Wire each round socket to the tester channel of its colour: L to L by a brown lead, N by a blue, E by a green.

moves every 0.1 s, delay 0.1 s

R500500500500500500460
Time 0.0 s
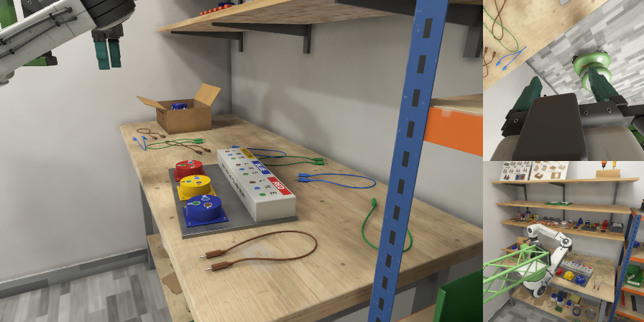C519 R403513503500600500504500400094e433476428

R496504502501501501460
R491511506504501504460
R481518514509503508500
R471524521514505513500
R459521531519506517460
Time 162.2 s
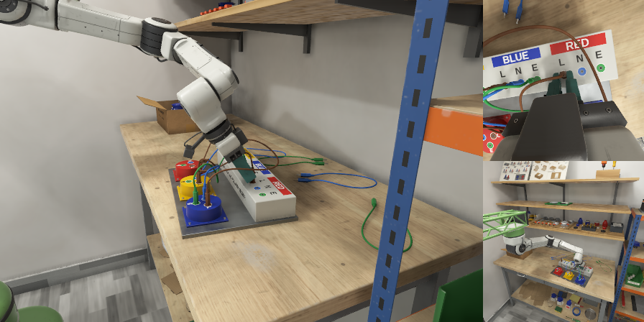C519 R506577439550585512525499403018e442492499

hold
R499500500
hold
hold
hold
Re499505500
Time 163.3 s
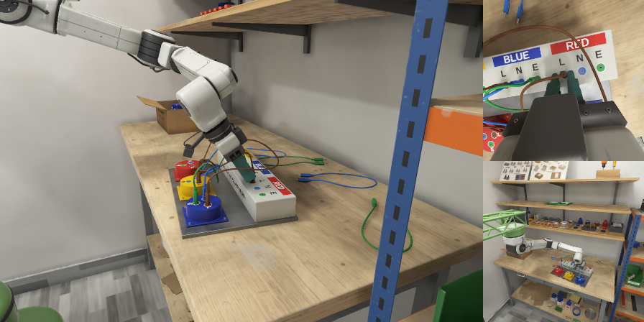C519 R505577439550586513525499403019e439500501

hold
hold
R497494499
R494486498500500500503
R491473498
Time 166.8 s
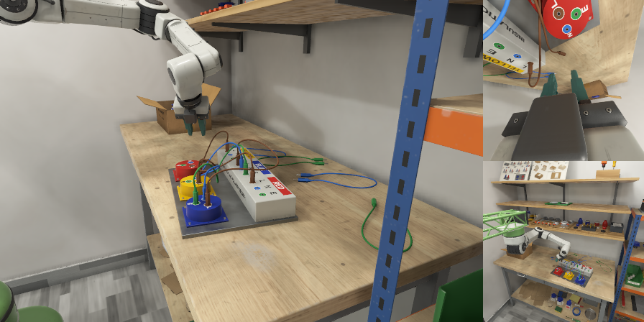C519 R466561497503582557400500505030e431476529

R498482514494491500500
R498488524490485499500
R498496531486479499500
R500507535484476497500e465511536
R502515535484477496500e466514531
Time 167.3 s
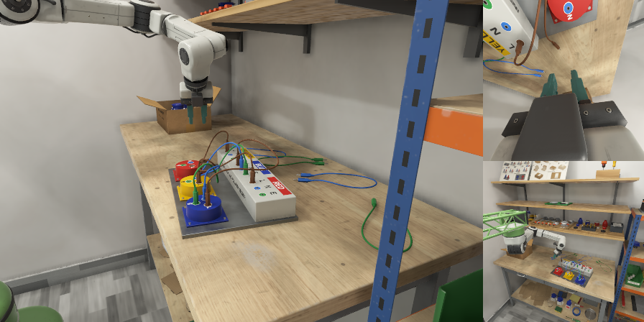C519 R465555508491591541402500479030e421474542

R503521528487481496500e472519522
R503522520491486496500
R501520511495492498500
R500516505498496499500
R500508501
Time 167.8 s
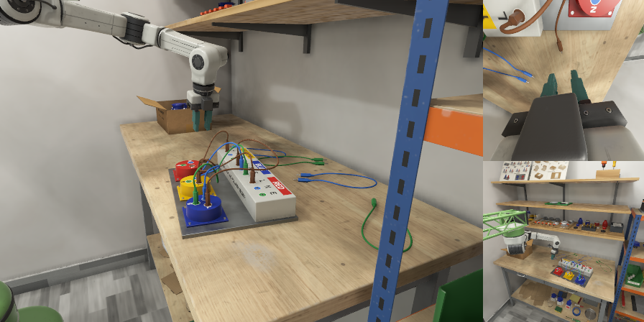C519 R466566520488597521411499454030e409483552

hold
hold
R503505495
R505513492
R504526492
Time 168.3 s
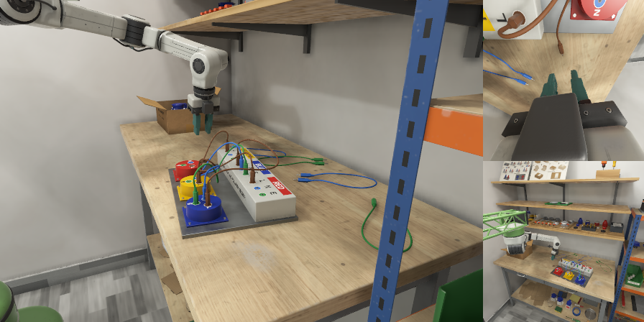C519 R467569518488597521411499453030e409485551

R502535494
R501540495e506521489
R501540497
R500533499
R499525501
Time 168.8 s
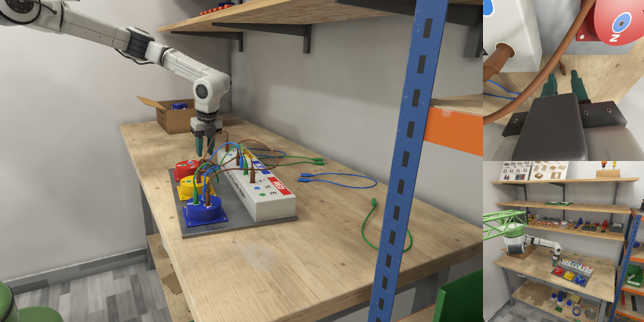C519 R468588516488597521412499453030e412496545

R499516502
R499510502500501500470
R499505501
hold
hold
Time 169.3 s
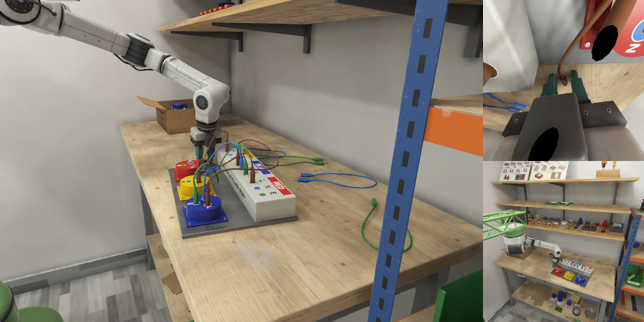C519 R468595517488597521411499454030e412501544

hold
hold
hold
R499501500500500500500
hold
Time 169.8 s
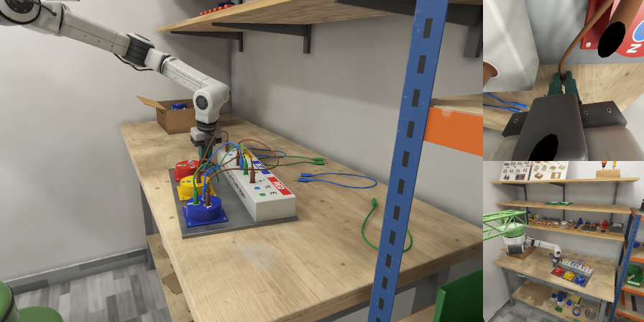C519 R468595517489597521411500454011e412501544

hold
hold
R497498499500503500500
R495496498500508500500
R492495498500517500500
R490496497500525500500e495488509
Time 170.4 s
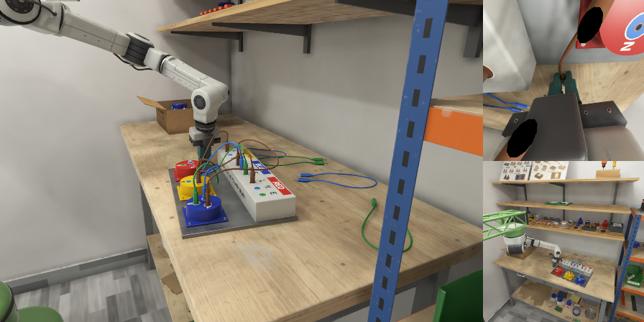C519 R467594516490597522409500459011e411500545

R488497496500530500500e494486510
R486498495500532500500e493488510
R485500495500532501500e492489510
R486500495500532501500e492489510
R486499494499533500500e493487509
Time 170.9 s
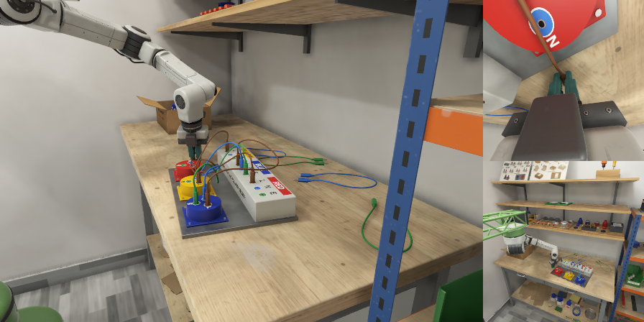C519 R460593514503597524401500512011e407494550

R486499494499532500500
R487501494500529500500
R489503495500525500500
R493504496500517500500
R496504498500509500510
